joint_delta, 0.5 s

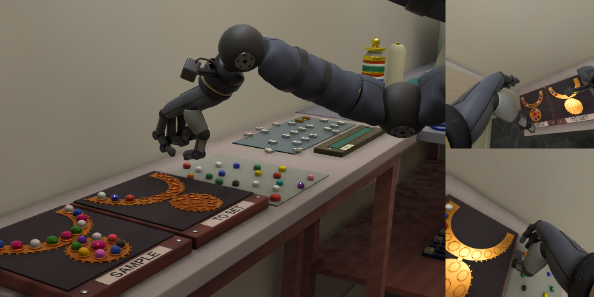R joints 55 27 -44 86 24 -90 52, 666 -210 49, 0 0 -100, 95 -32 0, 9, tips 18 30 106, 18 64 108, 6 43 74, -10 41 65, -22 39 59. L joints 108 11 -70 71 67 -99 55, 611 11 366, 0 0 -100, -100 0 0, 96, tips 15 12 123, 21 -106 124, 4 -106 125, -13 -107 122, -28 -104 102. Torso joints 665. Camera 264 829 360, 29 -92 -25, -95 -31 4

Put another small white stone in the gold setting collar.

R434642576515597600372499i500500500m500500500r500500500l500500500
